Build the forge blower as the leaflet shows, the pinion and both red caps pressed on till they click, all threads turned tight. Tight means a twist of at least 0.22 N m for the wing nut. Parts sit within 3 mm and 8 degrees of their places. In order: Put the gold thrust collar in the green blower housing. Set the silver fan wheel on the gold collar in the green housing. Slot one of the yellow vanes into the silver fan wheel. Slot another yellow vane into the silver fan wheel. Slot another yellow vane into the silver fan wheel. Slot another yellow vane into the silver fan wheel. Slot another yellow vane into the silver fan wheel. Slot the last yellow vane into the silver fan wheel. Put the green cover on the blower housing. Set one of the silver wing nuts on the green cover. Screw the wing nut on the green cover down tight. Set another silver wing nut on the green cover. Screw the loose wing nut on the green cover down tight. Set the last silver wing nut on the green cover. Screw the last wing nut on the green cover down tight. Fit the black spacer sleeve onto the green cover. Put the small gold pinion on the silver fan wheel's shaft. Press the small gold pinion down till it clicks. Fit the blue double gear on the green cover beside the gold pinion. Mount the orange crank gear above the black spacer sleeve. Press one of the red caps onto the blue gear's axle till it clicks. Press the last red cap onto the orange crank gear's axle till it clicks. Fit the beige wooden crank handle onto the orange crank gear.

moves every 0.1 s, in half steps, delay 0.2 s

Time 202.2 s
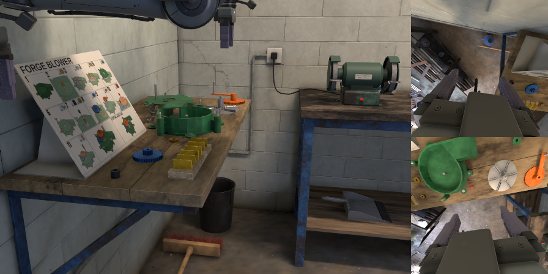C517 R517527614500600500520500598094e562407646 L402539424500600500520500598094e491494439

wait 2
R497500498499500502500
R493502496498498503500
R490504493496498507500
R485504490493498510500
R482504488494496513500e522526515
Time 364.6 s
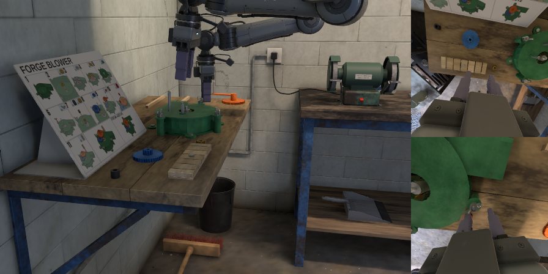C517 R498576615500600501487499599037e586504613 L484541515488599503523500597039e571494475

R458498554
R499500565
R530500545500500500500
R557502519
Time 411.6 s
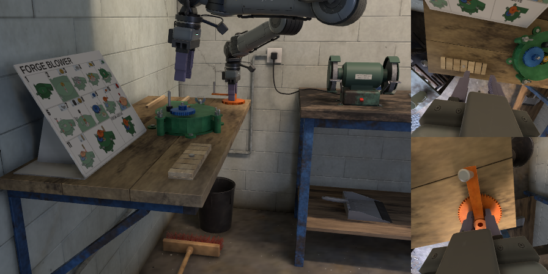C517 R528590688500600500528500596026e568505614 L483541515488599503523500597044e568494471

R491446470500512500500
R487432448500518500500
R484426431500524500500
R482428420500528500500
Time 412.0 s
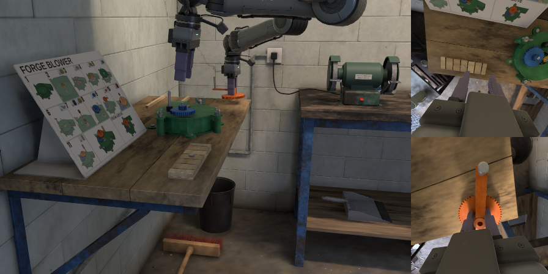C517 R527581683500600500535500594025e572505610 L483541515488599503523500597044e568494471

R481430417500530500500
R481428417500530500500
R481428417499530502500
R480430416501528506500e564488551
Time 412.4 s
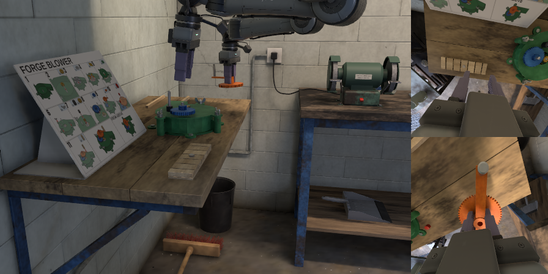C517 R523566665501600501554499584025e585504605 L483541515488599503523500597044e568494471

R478432415503528507500
R476438414500532507500
R472448413498534506500
R461464408497534501500
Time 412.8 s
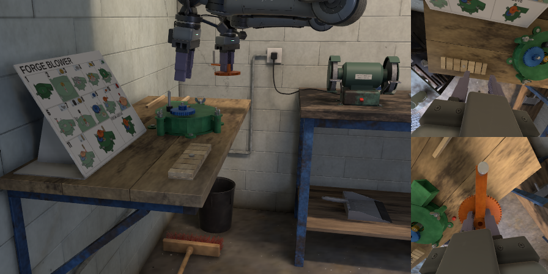C517 R518551646497600502571501570025e600501616 L483541515488599503523500597044e568494471

R455480406496536495500
R448490409497538493500
R444496409497538493500
R437502414499538497500
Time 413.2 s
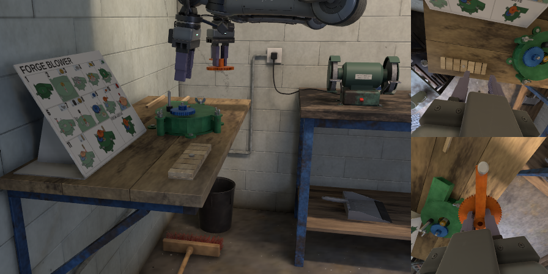C517 R510545626498600500587501549025e597499633 L483541515488599503523500597044e568494471

R430510418500538500500
R421514424499538502500
R416518428499536502500
R415520430502536501500
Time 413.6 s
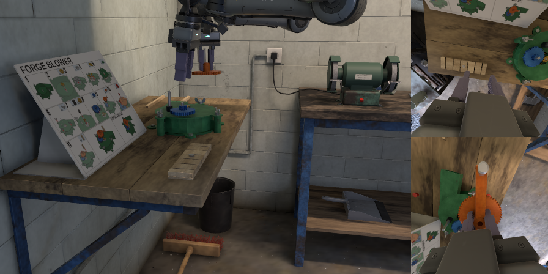C517 R496548607501600499598499522025e579502634 L483541515488599503523500597044e568494471

R416520431502536501500
R420516436502534501500
R430514443500530500500
R448508460500520500500
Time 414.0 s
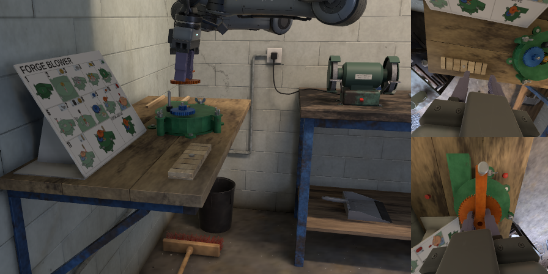C517 R479553591500600499600500495025e561504621 L483541515488599503523500597044e568494471

R465504476502514501500
R481500492
hold
R497496501
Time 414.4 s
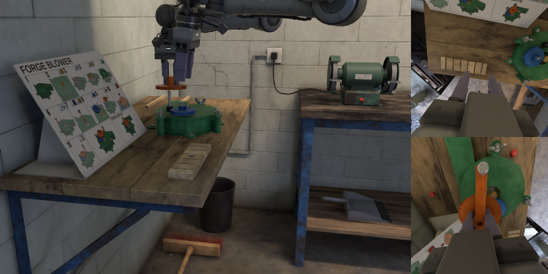C517 R469556583500600500598500480025e550501610 L483541515488599503523500597044e568494471

hold
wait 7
R497494501
hold
hold
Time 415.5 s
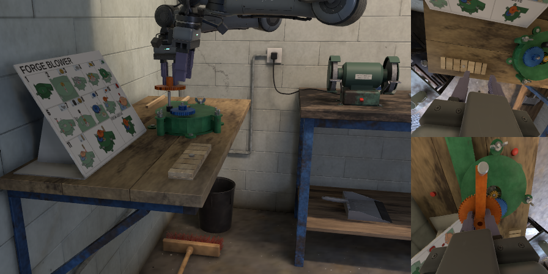C517 R469556583500600500598500480025e549501610 L483541515488599503523500597044e568494471

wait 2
R497498501503502499500
R496500499506506499500
R494502501506506499500
R496502499506504499500
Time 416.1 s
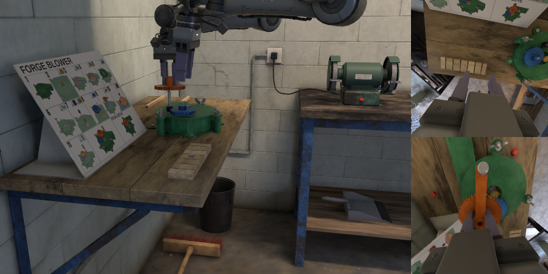C517 R469556583500600501598500480025e549501610 L483541515488599503523500597044e568494471

R497502498504504501500
R498504499
R499506502
R499504502
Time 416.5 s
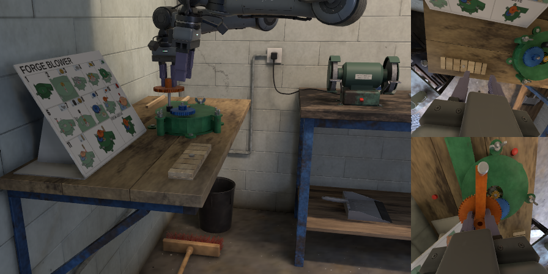C517 R468557583501600505597500476025e546500610 L483541515488599503523500597044e568494471

R498502499
R498500499
R500498500501500498500
hold
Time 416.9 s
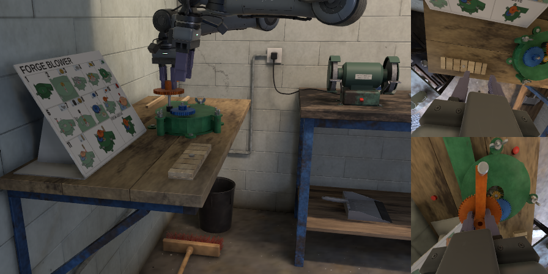C517 R468559583501600505597501476025e547500608 L483541515488599503523500597044e568494471

hold
hold
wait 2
R497504501e510504500
R497512501e513504492
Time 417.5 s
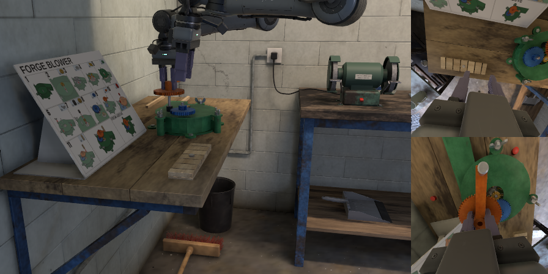C517 R468559583501600505597500476025e547500608 L483541515488599503523500597044e568494471

R500524500e510502482
R498532499e506500477
R500532500e505500479
R500526500e505502486
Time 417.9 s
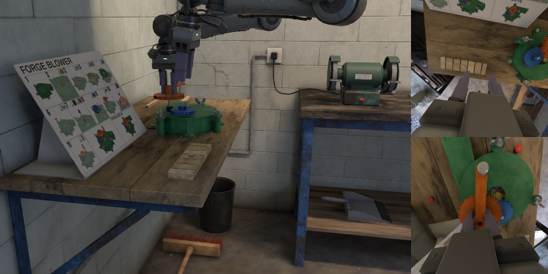C517 R468564583501600505597500476025e548500606 L483541515488599503523500597044e568494471

R499516502e505502496
R497506501e504502501
R497498501e503500502
Re502500501
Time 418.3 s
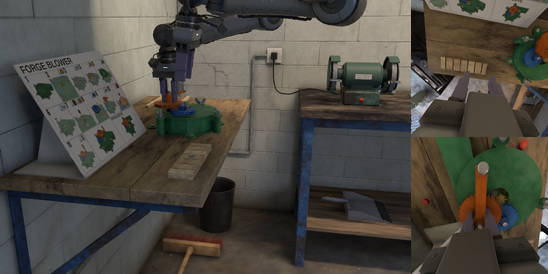C517 R468570583501600505597500476025e549500603 L483541515488599503523500597044e568494471

hold
hold
R498500499500500500510
R498500499500500500508
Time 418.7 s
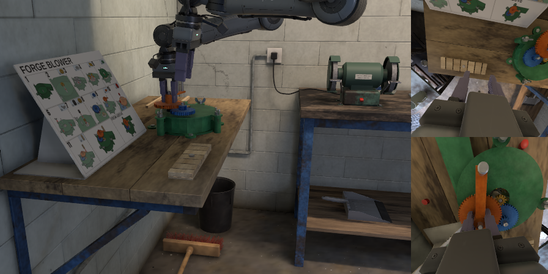C517 R468570583501600505597500476025e550500603 L483541515488599503523500597044e568494471

hold
hold
hold
R502500501
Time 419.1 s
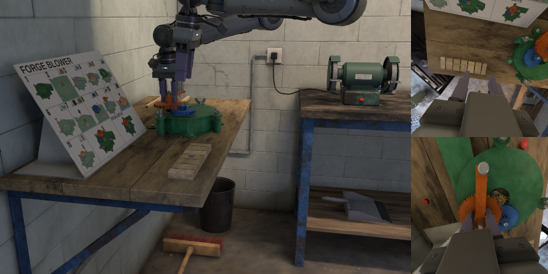C517 R467570583501600505597500476033e549500603 L483541515488599503523500597044e568494471

hold
R502492501
R500482500
R499468502
R502456501
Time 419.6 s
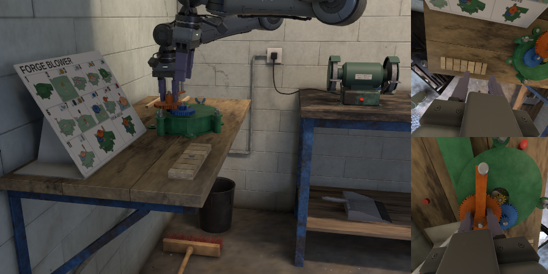C517 R468569583501600505597500475033e549500603 L483541515488599503523500597044e568494471

R507448504500496500500
R516446508500492500500
R534452521498482499500
R554462532498470499500
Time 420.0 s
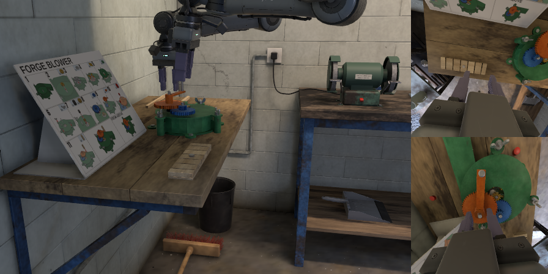C517 R468559583501600505597501478033e549501609 L483541515488599503523500597044e569494471

R573476542497458501500
R586486548496452499500
R592494553497448498500
R591500555497448498500
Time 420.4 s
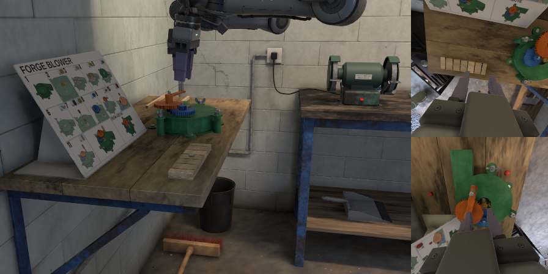C517 R481551591499600503600501503033e559503621 L483541515488599503523500597044e569494471

R588504552497450498500
R581510545498454499500
R563524535498464499500
R544540525498474499500
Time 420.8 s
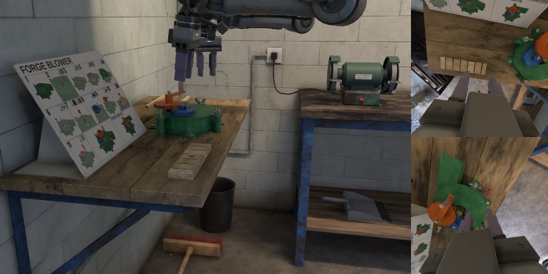C517 R501551602499600500591501540033e582503628 L483541515488599503523500597044e569494471

R523554513500486500500
R508566506
R502570501
R500570500
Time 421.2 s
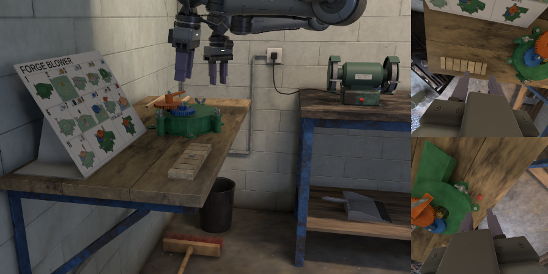C517 R509561607500600499584501555033e596501623 L483541515488599503523500597044e568494471

R500566500
R498558499
R500540500500498500500
R500524500
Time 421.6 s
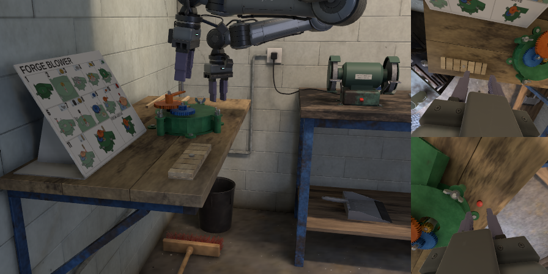C517 R509576607500600500584501555033e596502612 L483541515488599503523500597044e568494471

R500512500
hold
hold
hold
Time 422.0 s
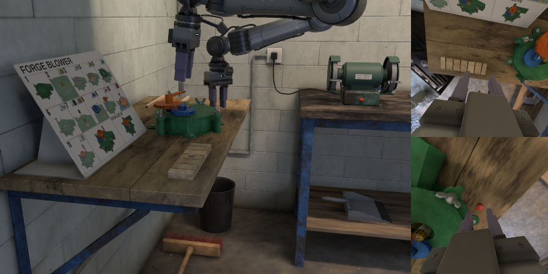C517 R509581607500600500583501555033e595502608 L483541515488599503523500597044e568494471

hold
hold
hold
R500500500500500500493
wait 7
R500502500
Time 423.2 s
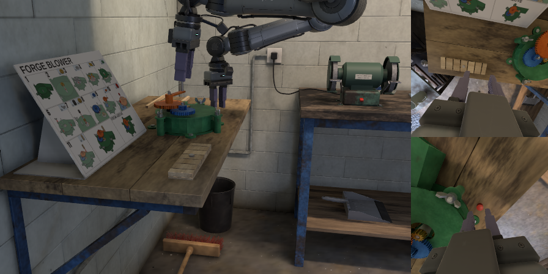C517 R509581607500600500583501555026e595502608 L483541515488599503523500597044e568494471

R500510500
R502520501
R502532501503502499500
R500538500
R500538500500500500500
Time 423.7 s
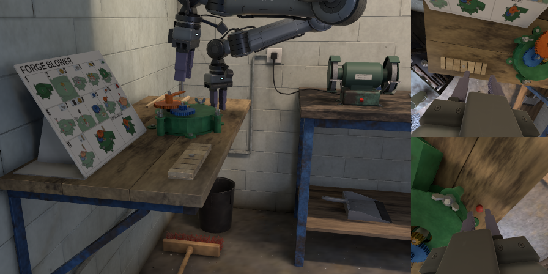C517 R509584607500600500583500555026e595502606 L483541515488599503523500597044e568494471

R500528500
R500516500
R499508502
hold
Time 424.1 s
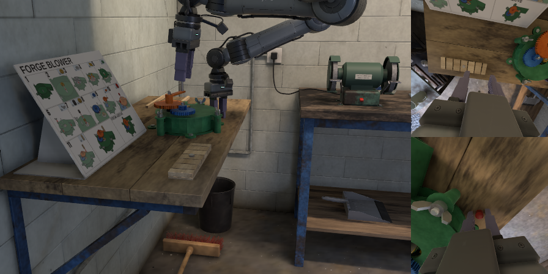C517 R510591607500600500584500555026e592502604 L483541515488599503523500597044e568494471

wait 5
R501500498
hold
hold
hold
R500500500500500500474
hold
hold
hold
hold
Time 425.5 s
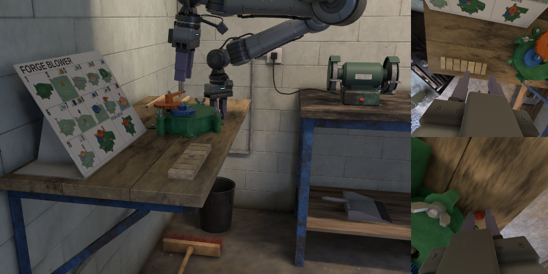C517 R510592607500600500584500555026e592502603 L483541515488599503523500597044e568494471

hold
hold
hold
R500496500
R500488500
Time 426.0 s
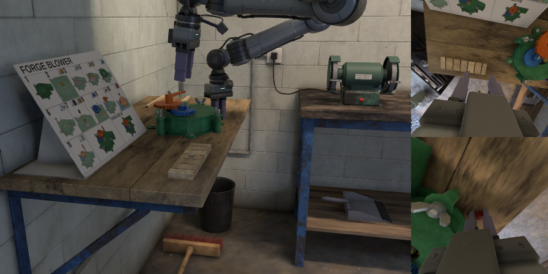C517 R510592607500600500584500555018e592502603 L483541515488599503523500597044e568494471

R500470500
R500448500
R499428502
R500410500
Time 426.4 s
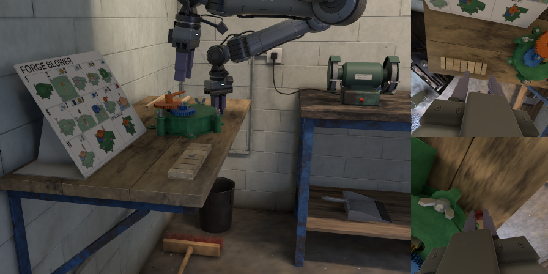C517 R510587607500600500584500555018e593502605 L483541515488599503523500597044e568494471

R494408491500496500500
R483422479500490500500
R465444462500484500500
R450468442499476497500
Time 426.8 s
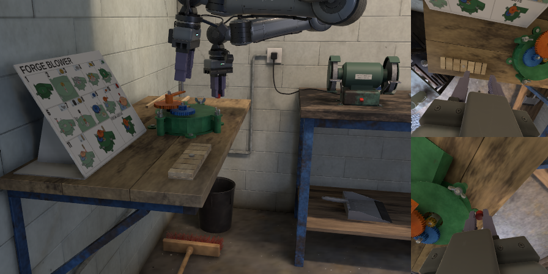C517 R509568606499600501582500557018e596502616 L483541515488599503523500597044e569494471

R437486428499470497500
R430494421500466500500
R430498418499466502500
R431502420499466502500
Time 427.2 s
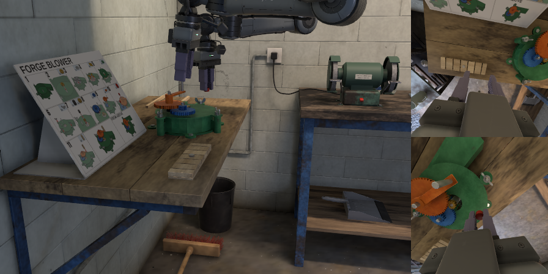C517 R497562593501600501570499572018e583504621 L483541515488599503523500597044e568494471

R438506427499468502500
R451510440499474502500
R466514460498482499500
R481514478
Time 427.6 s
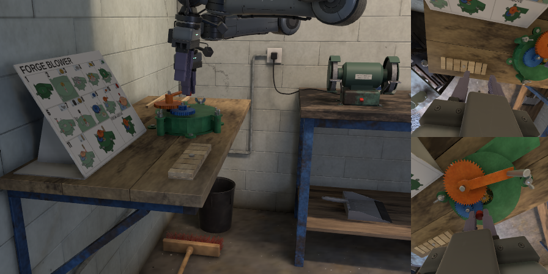C517 R483563576500600501550499586018e566504613 L483541515488599503523500597044e568494471

R491510492499496502500
hold
R502502501500500500500
hold
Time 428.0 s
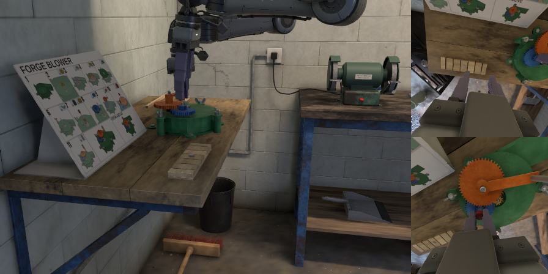C517 R479565572500600500544500590018e561503607 L483541515488599503523500597044e568494471

hold
hold
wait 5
R501504498
R501508498
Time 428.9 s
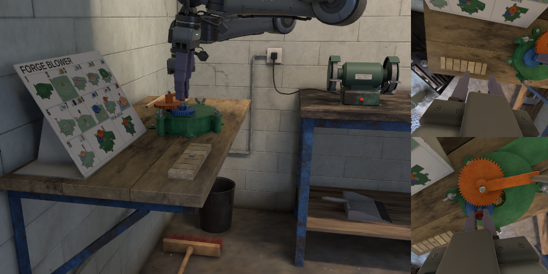C517 R479565572500600500544500590018e561503607 L483541515488599503523500597044e568494471

R501508498
R500508500
R500508500
R500510500
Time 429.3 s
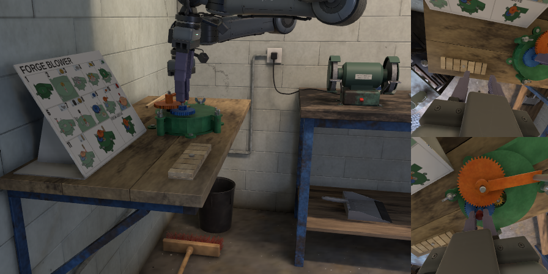C517 R479567571500600500544500590018e561503607 L483541515488599503523500597044e568494471

R500510500
R500508500
R500506500
R500506500
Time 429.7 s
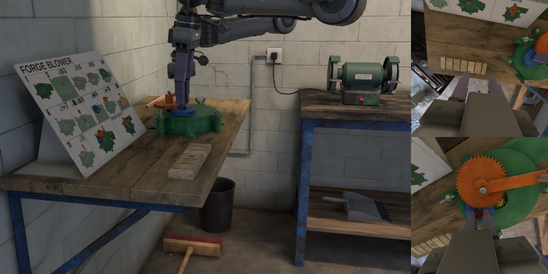C517 R479569572500600500545500590018e561503606 L483541515488599503523500597044e568494471

R500500500
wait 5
R500502500
R500506500
R500510500
R500514500
R500518500
R502520501
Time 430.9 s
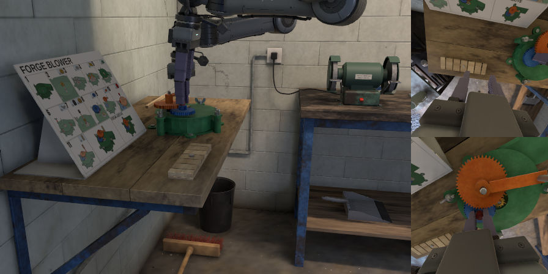C517 R479569572500600500544500590018e561503606 L483541515488599503523500597044e568494471

hold
hold
hold
R500510500
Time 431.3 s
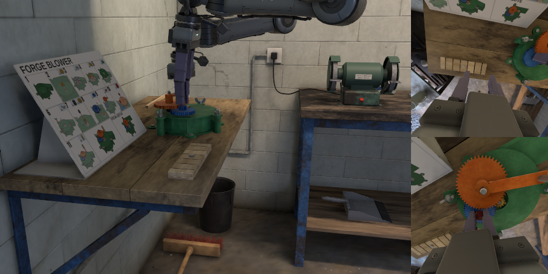C517 R479570572500600500544500590018e561503606 L483541515488599503523500597044e569494471

R500504500
R500498500
R500494500
R500492500
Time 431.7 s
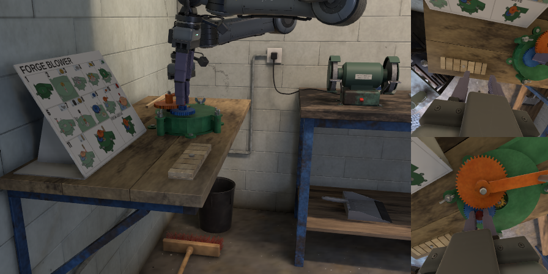C517 R479570572500600500544500590018e561503606 L483541515488599503523500597044e568494471

hold
hold
R500500500
hold
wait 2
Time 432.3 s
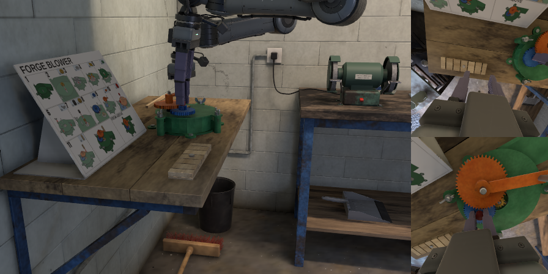C517 R479570572500600500544500590018e561503606 L483541515488599503523500597044e568494471

R500500500500500500515
hold
hold
hold
hold
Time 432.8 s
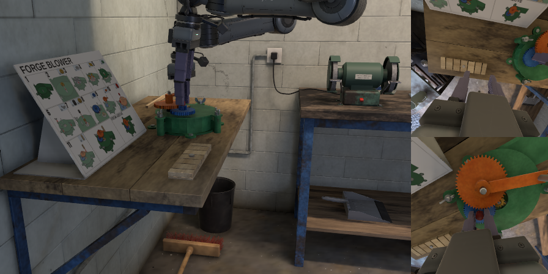C517 R479570572500600501545499590029e561503606 L483541515488599503523500597044e568494471

R500500500
R500496500
R502484501
R500472507
R497460519500502500500
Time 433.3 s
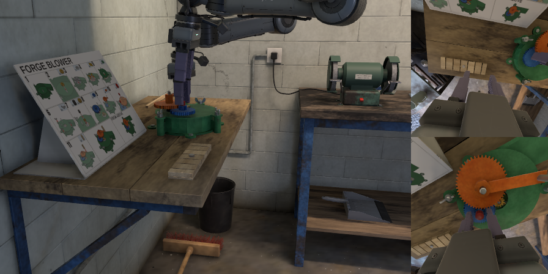C517 R479569572500600500544500590033e561503606 L483541515488599503523500597044e568494471

R494450537500506500500
R491442557500508500500
R488438571500508500500
R488436581500510500500
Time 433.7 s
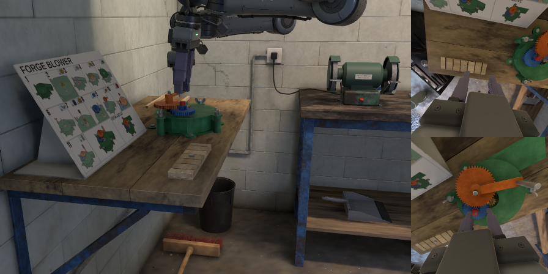C517 R479559577499600500547500588033e562504610 L483541515488599503523500597044e569494471

R489440584501512498500
R488446586501512498500
R484458591500510500500
R485474596500510500500
